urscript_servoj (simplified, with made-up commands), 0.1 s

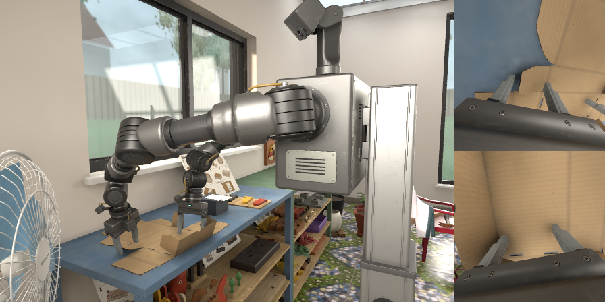R joints 87 1 -128 69 -43 15 -113, 566 -32 16, -2 20 -98, 99 13 0, 90. L joints 82 16 -117 52 -47 19 -46, 669 187 25, 10 -26 -96, -3 -97 25, 60. Torso joints 776. Base. Camera -153 871 447, 52 -85 -10, -86 -52 -1
right: servoj([1.5257, 0.0227, -2.2256, 1.2121, -0.7473, 0.2547, -1.9683])
right: rq_move(46)
left: servoj([1.4394, 0.2732, -2.0474, 0.9062, -0.8258, 0.3259, -0.8110])
left: rq_move(116)
set_torso([0.776])
set_base([0.000, 0.000, 0.0000])

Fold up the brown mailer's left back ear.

right: servoj([1.5029, 0.0136, -2.2341, 1.1824, -0.7353, 0.2600, -1.9806])
right: rq_move(45)
left: servoj([1.4250, 0.2453, -2.0489, 0.8647, -0.8201, 0.3447, -0.8132])
set_torso([0.775])
set_base([0.000, 0.000, 0.0009])
